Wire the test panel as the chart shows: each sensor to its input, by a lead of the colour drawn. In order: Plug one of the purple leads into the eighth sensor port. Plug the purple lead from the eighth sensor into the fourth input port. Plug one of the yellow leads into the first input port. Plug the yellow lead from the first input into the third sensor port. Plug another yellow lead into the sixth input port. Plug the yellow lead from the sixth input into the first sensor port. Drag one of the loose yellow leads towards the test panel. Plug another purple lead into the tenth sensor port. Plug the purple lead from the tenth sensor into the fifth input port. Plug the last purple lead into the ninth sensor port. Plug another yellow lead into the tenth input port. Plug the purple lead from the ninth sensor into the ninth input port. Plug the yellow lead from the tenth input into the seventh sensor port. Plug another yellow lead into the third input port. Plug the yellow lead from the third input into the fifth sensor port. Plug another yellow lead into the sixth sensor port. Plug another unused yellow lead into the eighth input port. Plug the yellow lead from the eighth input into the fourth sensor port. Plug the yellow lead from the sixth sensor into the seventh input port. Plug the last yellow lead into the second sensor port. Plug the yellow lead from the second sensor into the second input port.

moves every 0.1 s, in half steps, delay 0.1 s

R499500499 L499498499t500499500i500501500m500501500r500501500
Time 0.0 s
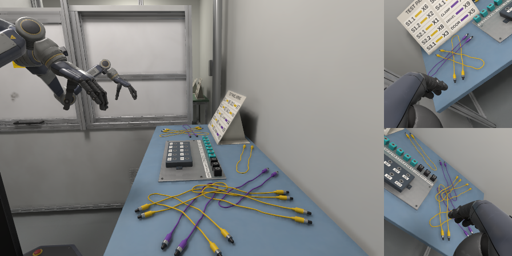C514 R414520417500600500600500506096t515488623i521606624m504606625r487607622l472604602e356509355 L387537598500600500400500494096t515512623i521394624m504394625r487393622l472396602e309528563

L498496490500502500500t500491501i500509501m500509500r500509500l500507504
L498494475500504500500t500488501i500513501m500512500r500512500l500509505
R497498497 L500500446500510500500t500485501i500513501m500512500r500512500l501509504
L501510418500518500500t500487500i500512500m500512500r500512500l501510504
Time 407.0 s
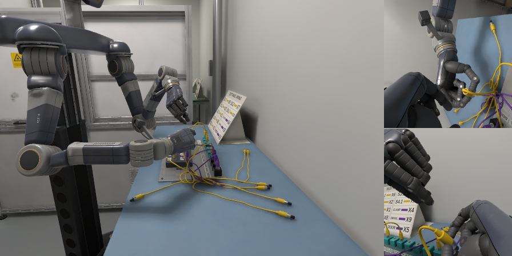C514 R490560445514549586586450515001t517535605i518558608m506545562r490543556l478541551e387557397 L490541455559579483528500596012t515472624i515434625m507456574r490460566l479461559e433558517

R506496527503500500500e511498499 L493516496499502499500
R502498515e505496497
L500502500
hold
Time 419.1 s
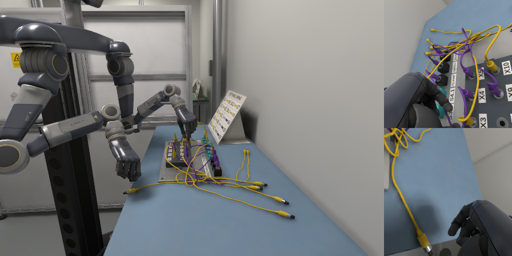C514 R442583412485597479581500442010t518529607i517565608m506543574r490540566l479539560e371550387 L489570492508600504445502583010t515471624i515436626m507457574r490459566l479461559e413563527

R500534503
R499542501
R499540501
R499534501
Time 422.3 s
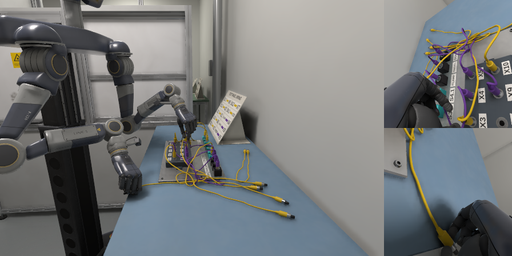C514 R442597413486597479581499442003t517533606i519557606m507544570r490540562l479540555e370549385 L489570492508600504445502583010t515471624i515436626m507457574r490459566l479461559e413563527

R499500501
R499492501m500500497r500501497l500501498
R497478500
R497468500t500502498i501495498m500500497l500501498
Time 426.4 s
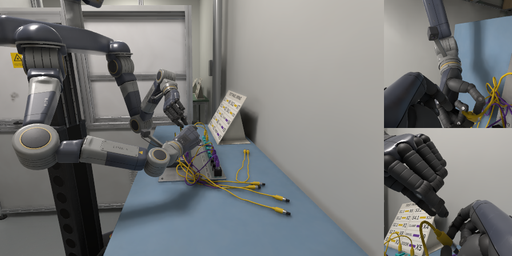C514 R493558453511537592571433519003t518533607i519557608m507545563r490543555l478542550e401539377 L488544452561577479533500594012t515473625i515434626m507456574r490459566l479461559e430559518

L493504505483478493500
L495510506484480491500
L499518504488486492500
L503526500493492496500
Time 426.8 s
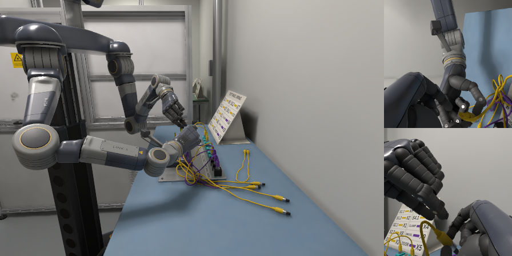C514 R493558453511537592571433519003t518533607i519557608m507545563r490543555l478542550e401539377 L487546452567572479521508597012t515473625i515434626m507456574r490459566l479461559e421562522

L505530497
L505528497
L504520498
L503512500
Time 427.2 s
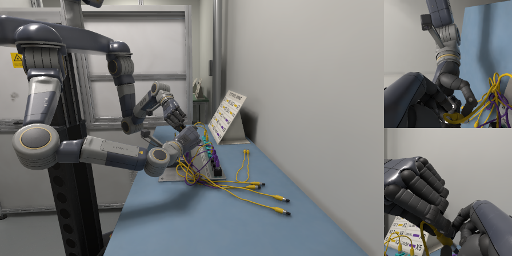C514 R493558453511537592571433519003t518533607i519557608m507545563r490543555l478542550e401539377 L489552452568571479519510598012t515473625i515434626m507456574r490459566l479461559e416563525

L501508501
hold
hold
hold
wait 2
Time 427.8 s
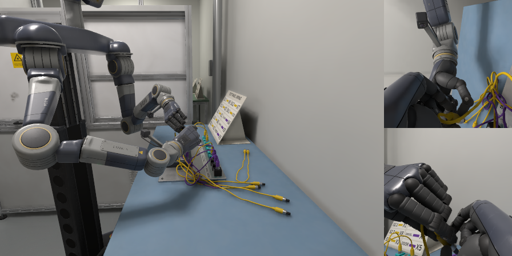C514 R493558453511537592571433519003t518533607i519557608m507545563r490543555l478542550e401539377 L490554451568571479519510598012t515473625i515434626m507456574r490459566l479461559e415563526

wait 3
Lt500494500i500505500
L497500503499502499500
Lt500495500i500505500
Lt500495500i501506500
Lt500497500i501506500
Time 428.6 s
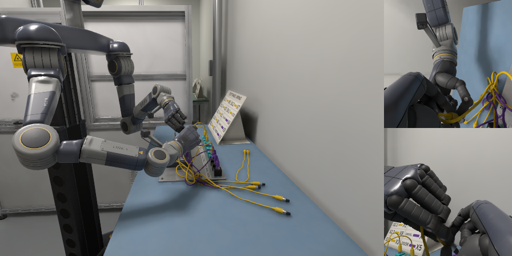C514 R493558453511537592571433519003t518533607i519557608m507545563r490543555l478542550e401539377 L489554452568570478520510597005t515467625i516439626m507456574r490459566l479461559e414563526

L497498500t500500499i500504500
Lt500488496i501511496m500500499r500500499l500500499
Lt502478493i504520492m500500497r500500497l500500498
Lt503471489i505526488l501500497
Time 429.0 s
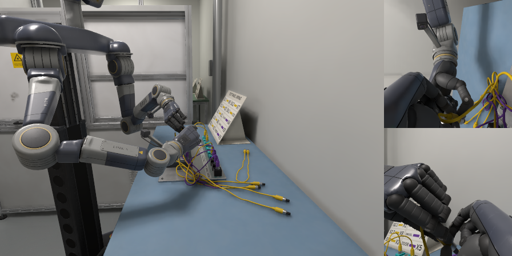C514 R493558453511537592571433519003t518533607i519557608m507545563r490543555l478542550e401539377 L489554451568570478520510597002t515467624i516443626m507456574r490459565l479461559e415563526

Lm500500497r500500497
Lm500500497r500500497l501499497
Lm500500497
Lm500500497r500500497l500500498
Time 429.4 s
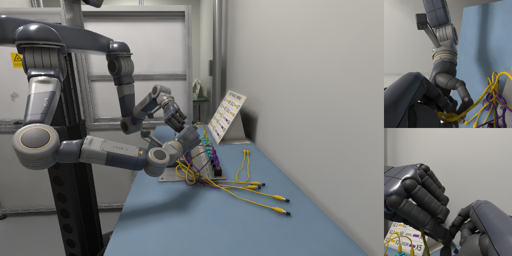C514 R493558453511537592571433519003t518533607i519556607m507545563r490543555l478542550e401539377 L489554451568570478520510597001t514465624i516443626m507456570r490459561l479461555e414563526

Rt500502499i501496498 Lm500500497l500500498
Rt500501500i500499500 Lm500500497r500499497l500500498
Rt500499500i500501500
Rt500497501i499502500 Lm500500497l500499499
Rt500496500i499503500 Lr499499498l500499499
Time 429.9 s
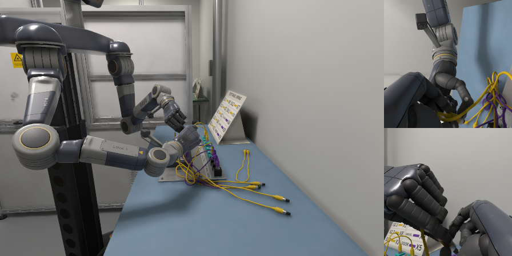C514 R493558453511537592571433519005t518532608i519558608m507545563r490543555l478542550e401539377 L489554451568570479520510597001t514465624i516443626m507456566r490459558l479460552e414563526

Rt500494500i499507500m500499502r500499502l500499501
Rt500498499i499507500m500498506r500498504l500499503 Lm500499498r499499499l500499499
Rt500500499i500504500m500498507r500498507l501498506
R500498497i500501500m500499507r500500505l500499504
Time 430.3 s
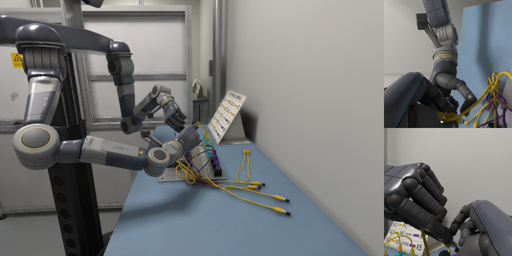C514 R493558453511537592571433519013t518527607i517565607m507544567r490541558l478541553e401539377 L489554451568570478520510597001t513465624i516443626m507455563r490458556l478459551e415563526

R502500489m500500505r500500503
R507502474t500502499i500499500m500501504r500499504l501499504
R513502455t500505498i500496499m500501501r500499502l501499502
R511498445493502502500t500502499i500499500m500500501r500499503l501499503 L502498507501498501500
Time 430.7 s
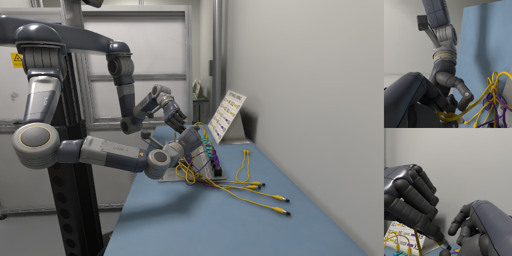C514 R495559449511537592571433519011t518529606i518565607m507544573r490540564l479539558e402538376 L489554451568570478520510597001t513465624i516443626m507455562r489458556l478459551e415563526

R505490443478510504500 L508496518502496504500
R498484451459516510500t500498501r500500501l500500501 L519494536501488511500
R491486465449520516500t500499501 L532496555503476521500
R486492480446522519500 L543498570505468531500
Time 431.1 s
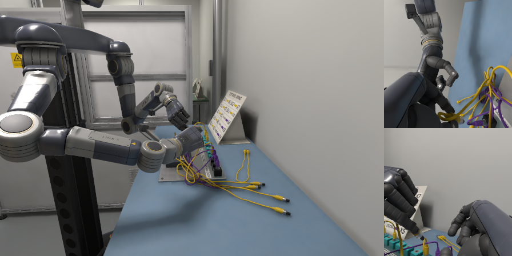C514 R496557436515557581577442526009t518530606i518564607m507543574r490540566l479539560e399529368 L493553457565575484513510599001t513465624i516443626m507455562r489458556l478459551e416563526

R485496487450522520500 L552502580504460538500
R487498491457520518500 L556508584500456543500
R487498494464514516500 L556514587497456543500
R490498494475510513500 L555520586494458540500
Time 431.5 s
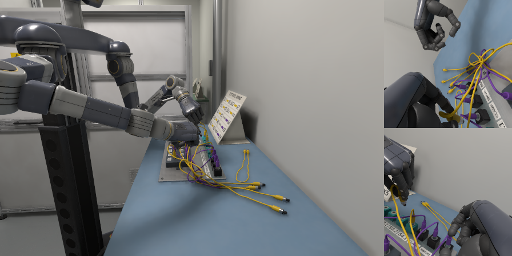C514 R493558432515583553588464530009t518530607i518564607m507543574r490540566l479539559e401500357 L503555475542591501480508598001t513465624i516443626m507455562r489458556l478459551e426561522

R491498489486506507500 L552528586492460539500
R492500491495502503500 L547536579491464535500
R494500495 L540544567492470525500
L529550552492480515500
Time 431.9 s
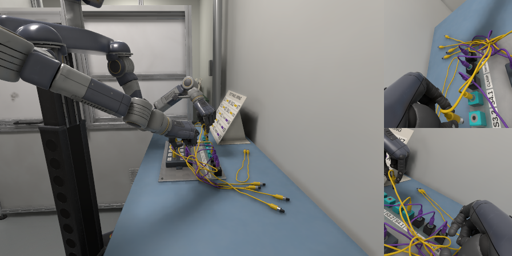C514 R491558430513588545591472530009t518530607i518564607m507543574r490540566l479539559e406485358 L513562491516599504453505588001t514465624i516442626m507455562r489458556l478459551e435558522

L518552534496490507500
L510544522
L504532511
L499520504
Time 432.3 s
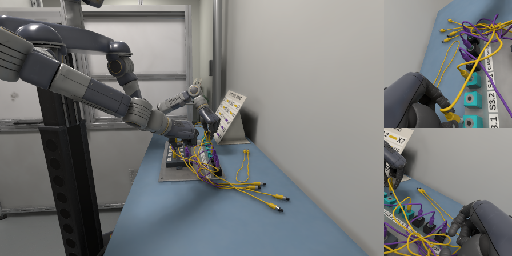C514 R491559429513588545591472530009t518530607i518564607m507543574r490540566l479539559e406484358 L518574499508600501444503583001t514465624i516442626m507455562r489458556l478459551e434558523

hold
hold
hold
L499502501495500506500
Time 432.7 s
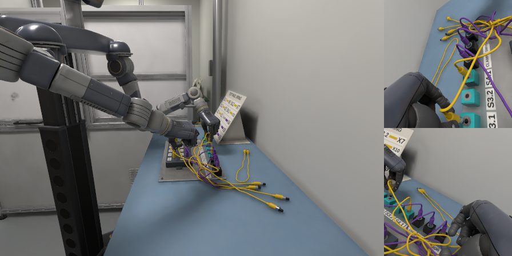C514 R491559429513588545591472530009t518530607i518564607m507543574r490540566l479539559e406484358 L518575499509600502445503583001t514465624i516442626m507455562r489458556l478459551e433559524

L499504501491500510500
L499504501493500507500
L499502501
L499502501499500501500
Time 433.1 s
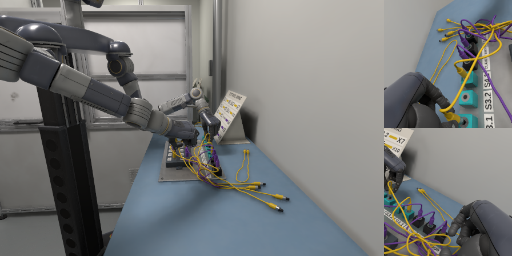C514 R491559429513588545591472530009t518530607i518564607m507543574r490540566l479539559e406485358 L517577499503600497444504583001t514465624i516442626m507455562r489458556l478459551e435558524

L499504501
L499506501
L499508501
hold
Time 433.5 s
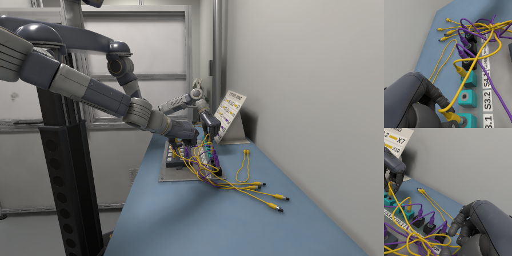C514 R491558429513588545591472530009t518530607i518564607m507543574r490540566l479539559e406484358 L518578499503600497444504583001t514465624i516442626m507455562r489458556l478459551e435558524

L499504501
L499504501
hold
hold
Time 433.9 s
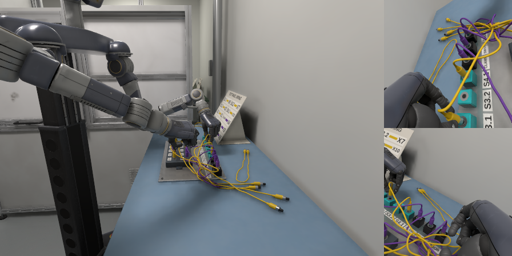C514 R491559429513588545591472530009t518530607i518564607m507543574r490540566l479539559e406485358 L518578499503600497444504583001t513465624i516442626m507455562r489458556l478459551e435558524

L496508502
L496512502
L496514502
L497518503
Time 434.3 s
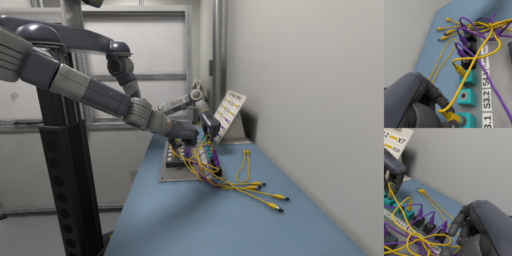C514 R491558429513588545591472530009t518530607i518564607m507543574r490540566l479539559e406485358 L517579499503600497444504583001t513464624i516442626m507455562r489458556l478459551e434558524

L497522503
L496524502
L496526502
L496526502
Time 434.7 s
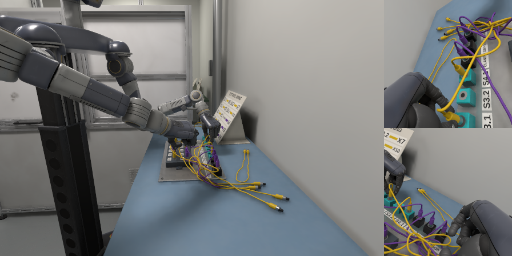C514 R491558429513588545591472530009t518530607i518564607m507543574r490540566l479539559e406485358 L518579499504600497444505583001t513464624i516442626m507455562r489458556l478459551e434558524

L497520503
hold
hold
R494492492497502500500 L497512503
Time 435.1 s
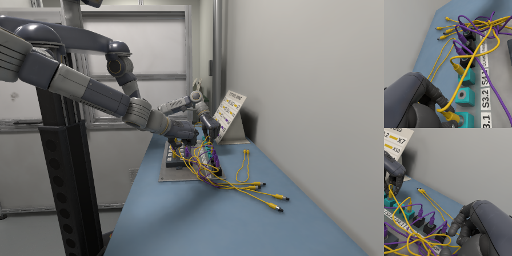C514 R491558429513588545591472530009t518530607i518564607m507543574r490540566l479539559e406485358 L517580499504600497444505583001t513464624i516442626m507455562r489458556l478459551e433559524

R489486482 L497506503
R491488486e481492494 L497506503
R494494498499500501500e490508496
Re493514496
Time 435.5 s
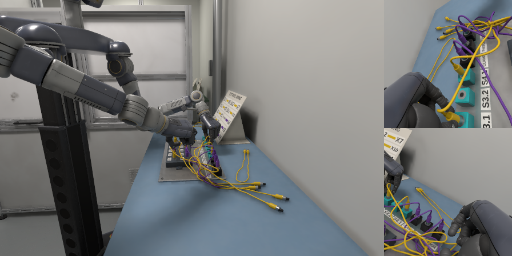C514 R490557426513589544591472529009t518530607i518564607m507543574r490540566l479539559e403482357 L517580499503600497444504583001t513464624i516442626m507455562r489458556l478459551e434559524

hold
Re494520498
Re488530495
R492498491497502500500e481520494 Lt503482494i503518493
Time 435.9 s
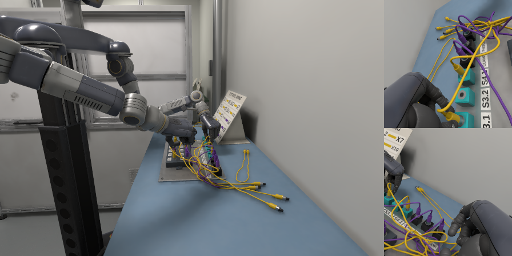C514 R489557427512589543592473529009t518530607i518564607m507543574r490540566l479539559e402485356 L517580499503600497444504583001t513464624i516442626m507455562r489458556l478459551e434559524

R473490458489504504500e463474491 Lt501496499i501504499
R453484426481508507500e446436492 L497504503t500501500i500499500
R441484410475510507500e439418499 L496494502t500502500i499498500
R435488405474510509500e432428504 L496476502t500503500i499497500
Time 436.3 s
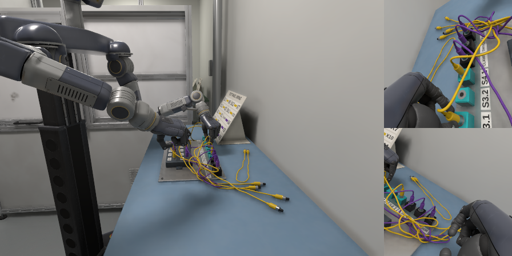C514 R482555414511594533594479528009t518530607i518564607m507543574r490540566l479539559e393481355 L517580499503600497444504583004t513466624i516440626m507455562r489458556l478459551e434559524

R434490402474510512500e422458503 L499454501t500505499i499496499m500500501r500500501l500500501
R434492402474510512500e419484504 L496436499t501504500i499495499m500501505r500500503l500500503
R436494400475510510500e420494506 L490420491i499497499m500503506r500501503l500501503
R436494400478510510500e428494511 L477410477501496501500t502501500i500499500m500500505r500502507l501502505
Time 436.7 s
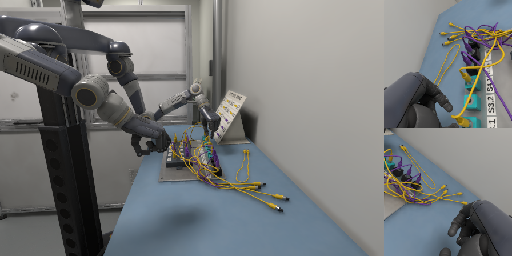C514 R468553391506599513597491523009t518530607i518564607m507543574r490540566l479539559e376470356 L517569499503600497444504583010t514471624i515435625m507456565r490458558l478459553e437557523

R440494407481508510500e436496512 L460412454501486501500t501500500i500501500m500500502l501501503
R447496415486504507500e444504512 L445420435501480501500m500500502r500500504l500500503e501494466
R455498431493502505500e451516510 L434436423501476501500m499500502r500500502l500500502
R464498447e462524507 L428450415500472503500r500500502
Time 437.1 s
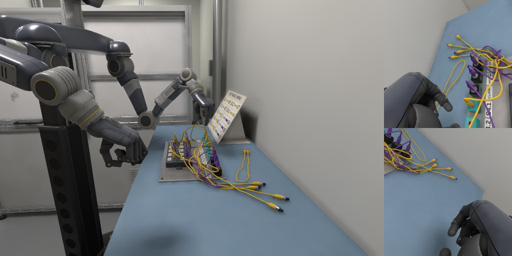C514 R457552373501600502598498519009t518530607i518564607m507543574r490540566l479539559e360470358 L509552489503600498437503578010t515471624i515435625m507456569r490460564l478460557e440555519

R477498466497500500500e475518504 L425462412502472504500m500500502l501500501
R487498481 L427472417502476504500m500500502l501500501
R495498493 L433480422500480503500m500500502
L439484430499484501500m500500502
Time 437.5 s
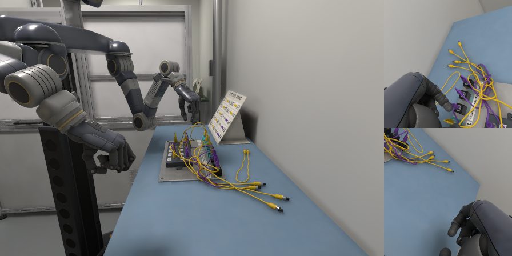C514 R451552363501600500598500518009t518530607i518564607m507543574r490540566l479539559e353474360 L491543468501600500422501562010t515471624i515435625m506457572r490460566l479460559e436555511

L450490442499490501500m500500502l500501501
L459494456500494500500m500500502
L473496470500498500500
L482498484
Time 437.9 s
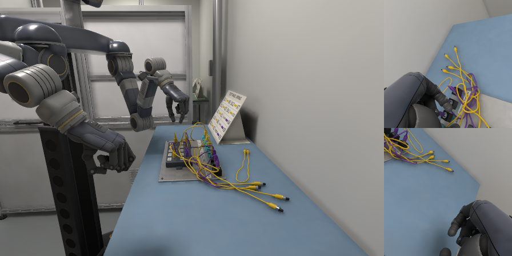C514 R451552363500600500598500518009t518530607i518564607m507543574r490540566l479539559e353474360 L482541456501600500417500556010t515471624i515435625m506457574r490460566l478461560e434554505

L491500495
hold
hold
R497500503
hold
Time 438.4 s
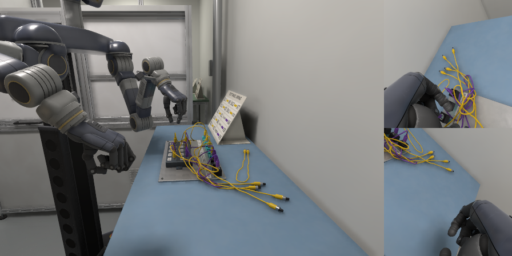C514 R451552363500600500598500519009t518530607i518564607m507543574r490540566l479539559e353474360 L480541454500600500417500556010t515471624i515436625m506457574r490460566l478461560e434554504

hold
L499500504
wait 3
B501499504
B503496514
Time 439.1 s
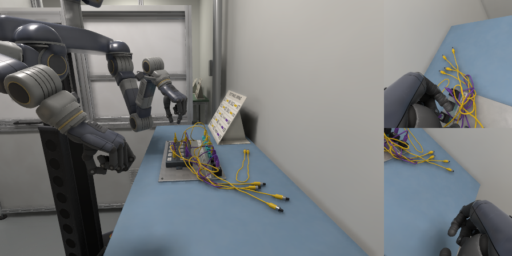C514 R451552364500600500598500518009t518530607i518564607m507543574r490540566l479539559e353474360 L480541454500600500417500556010t515471624i515436625m506457574r490460566l478461560e434554504

B505492528
B507489540
B510486551
B512484560
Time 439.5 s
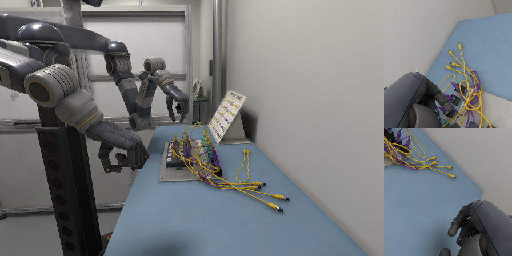C514 R461552366501600500597500526009t518530607i518564607m507543574r490540566l479539559e364474355 L483541459500600500413500550010t515471624i515436625m506457574r490460566l478461560e433554505

B513482567
B513481571
B514481573
B515481573
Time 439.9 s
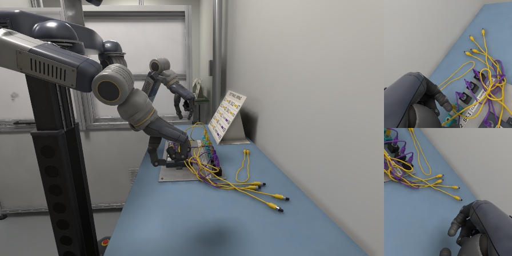C514 R484552375500600500591500542009t518530607i518564607m507543574r490540566l479539559e394474347 L489541470500600500406500534010t515471624i515436625m506457574r490460566l478461560e432554508

B514481571
B513482566
B511485559
B509487550
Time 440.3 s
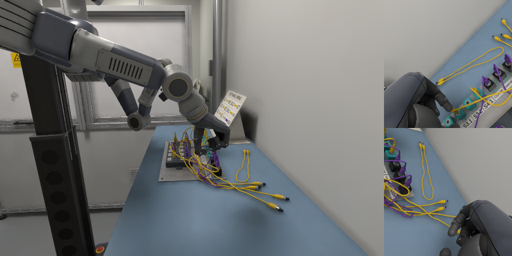C514 R512552395500600500578500563009t518530607i518564607m507543574r490540566l479539559e427474345 L494541488500600500401500510010t515471624i515436625m506457574r490460566l478461560e429554510

B507490539
B505493526
B502496513
hold
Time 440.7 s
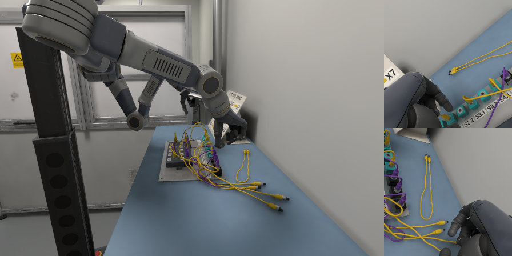C514 R524552408500600500569500572009t518530607i518564607m507543574r490540566l479539559e446473348 L494541498500600500400500498010t515471624i515436625m506457574r490460566l478461560e428554512

hold
hold
R499498501
hold
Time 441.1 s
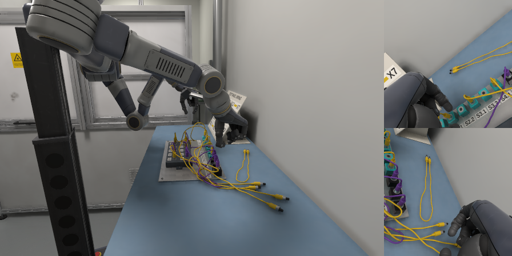C514 R524552408501600500569500573009t518530607i518564607m507543574r490540566l479539559e447474348 L494541498500600500400500497010t515471624i515436625m506457574r490460566l478461560e428554512

hold
hold
hold
R506504505499492499500
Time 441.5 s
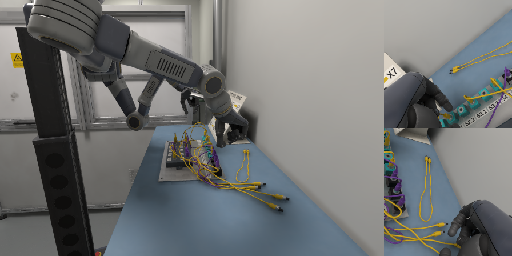C514 R524552408500600500569500573009t518530607i518564607m507543574r490540566l479539559e447474348 L494541498500600500400500497010t515471624i515436625m506457574r490460566l478461560e428554512

R518512510497482497500
R532520515495464493500
R541528517494446489500
R545534518493438486500
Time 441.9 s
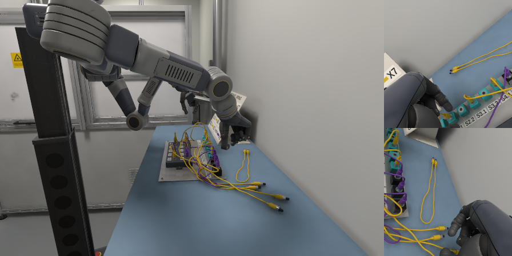C514 R529555410503600498557500582009t518530607i518564607m507543574r490540566l479539559e452480348 L494541498500600500400500497010t515471624i515436625m506457574r490460566l478461560e428554512

R545536518495434485500
R545540518496430483500
R545546518496430483500
R544550517500434484500
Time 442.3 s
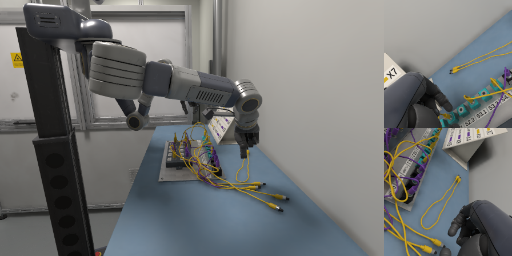C514 R538562413513599498517499599009t518530607i518564607m507543574r490540566l479539559e466496354 L494541498500600500400500497010t515471624i515436625m506457574r490460566l478461560e428554512

R542554516502442486500
R536558513501458490500
R526556510501474493500
R514544505500488494500
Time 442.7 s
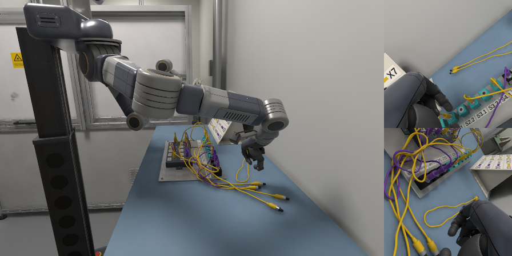C514 R550576417522597508468499595009t518530607i518564607m507543574r490540566l479539559e480507367 L494541498500600500400500497010t515471624i515436625m506457574r490460566l478461560e428554512

R504528501
R499514501499500499500
hold
R497498500
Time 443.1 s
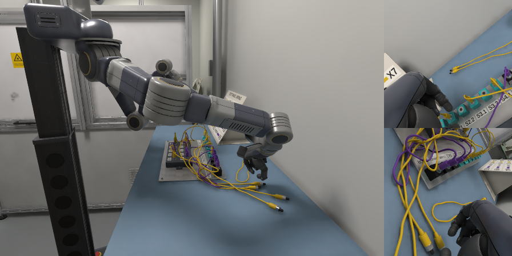C514 R552583418524597510463500593009t518530607i518564607m507543574r490540566l479539559e483511371 L494541498500600500400500497010t515471624i515436625m506457574r490460566l478461560e428554512

hold
hold
hold
R499496501
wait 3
R496498502506486490500t499495500i499505500
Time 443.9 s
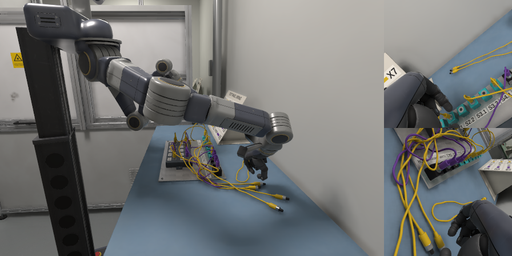C514 R552583418524597510463500593009t518530607i518564607m507543574r490540566l479539559e483511371 L494541498500600500400500497010t515471624i515436625m506457574r490460566l478461560e428554512

R496498502513470479500
R496500502514466478500
R496502504514468478500t500499500i500501500
R496510504512474481500
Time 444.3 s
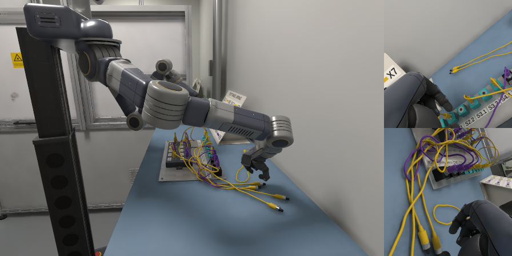C514 R552583418532592522447499585016t517525607i517569608m507543574r490540566l479539559e482513372 L494541498500600500400500497010t515471624i515436625m506457574r490460566l478461560e428554512

R496520502506482487500
R497530500504490493500
R497536500
R497534503
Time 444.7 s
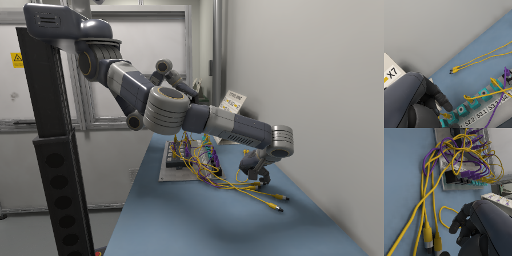C514 R552587419538587533435500576016t517525607i517569608m507543574r490540566l479539559e482517374 L494541498500600500400500497010t515471624i515436625m506457574r490460566l478461560e428554512

R496528502
R496520502
R497512500
R497506500
